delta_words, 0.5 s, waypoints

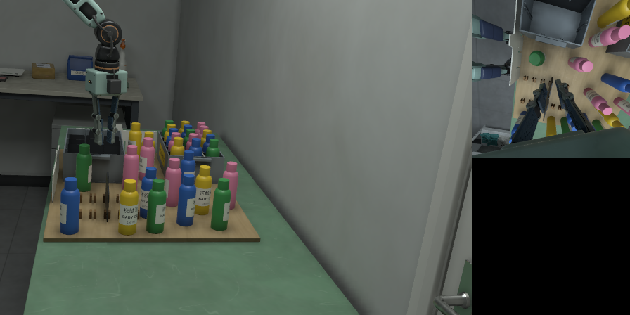R -317 420 1525, 1 100 2, 75 -2 66, 24. Base. Camera 609, 3 28 96, 99 -11 0

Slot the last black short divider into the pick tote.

R right 33 down 21 near 92 cw 26 B500500500
